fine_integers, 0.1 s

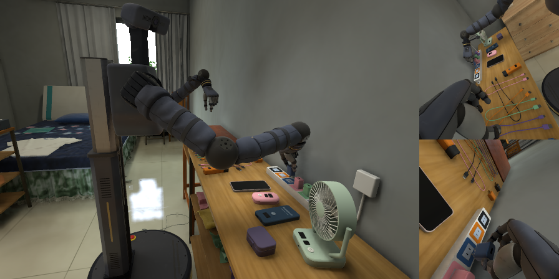R 658 -227 92, 41 0 -91, 0 100 0, 14, tips 12 30 122, 15 72 125, 6 45 63, -10 43 56, -22 42 51. L 400 269 273, 0 0 -100, -29 96 0, 28, tips 15 -17 124, 15 -76 125, 6 -43 74, -10 -40 66, -21 -39 59. Base. Camera 139 -950 442, 21 94 -28, 98 -21 3
65847,-22715,9211,41,27238,-42,1365,1211,2978,12248,1482,7151,12455,635,4535,6254,-996,4326,5577,-2174,4181,5107,39954,26942,27263,4649,-31028,55,2796,1453,-1687,12421,1477,-7646,12547,606,-4320,7397,-1007,-4009,6588,-2121,-3880,5938,0,0,0

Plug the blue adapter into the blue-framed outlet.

65795,-22596,8801,36,27154,-65,54,1942,7015,10088,2567,1801,9351,638,4458,6303,-1009,4355,5552,-2135,4179,5110,39959,26933,27203,4646,-31024,43,2793,1507,-1643,12411,1472,-7634,12544,577,-4340,7339,-1015,-4003,6560,-2083,-3886,5938,8,0,-5
